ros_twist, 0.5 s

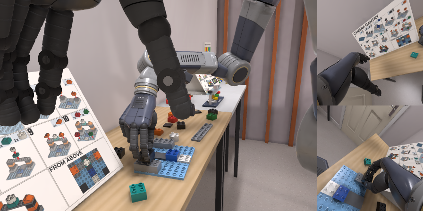R 411 8 59, 0 0 -100, 12 99 0, 25, tips 15 26 124, 24 67 125, 6 66 125, -10 43 56, -22 41 51. L 349 311 260, 0 0 -100, -100 0 0, 96, tips 15 12 123, 21 -106 124, 4 -106 125, -13 -107 122, -28 -104 102. Base. Camera 276 452 296, 21 -94 -26, -98 -20 -5

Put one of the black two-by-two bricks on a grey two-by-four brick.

right_twist: {linear: {x: 0.001, y: -0.003, z: -0.012}, angular: {x: 0.01, y: 0.00, z: 0.02}}
right_gripper: {position: 0.010}
right_thumb: {thumb_x: 0.000, thumb_y: 0.000, thumb_z: 0.000}
right_index: {index_x: 0.000, index_y: 0.000, index_z: 0.000}
right_middle: {middle_x: 0.000, middle_y: 0.000, middle_z: 0.000}
right_ring: {ring_x: 0.000, ring_y: 0.000, ring_z: 0.000}
right_little: {little_x: 0.000, little_y: 0.000, little_z: 0.000}
left_twist: {linear: {x: 0.000, y: 0.000, z: 0.000}, angular: {x: 0.00, y: 0.00, z: 0.00}}
left_gripper: {position: 0.096}
left_thumb: {thumb_x: 0.000, thumb_y: 0.000, thumb_z: 0.000}
left_index: {index_x: 0.000, index_y: 0.000, index_z: 0.000}
left_middle: {middle_x: 0.000, middle_y: 0.000, middle_z: 0.000}
left_ring: {ring_x: 0.000, ring_y: 0.000, ring_z: 0.000}
left_little: {little_x: 0.000, little_y: 0.000, little_z: 0.000}
cmd_vel: {linear: {x: 0.000, y: 0.000}, angular: {z: 0.000}}
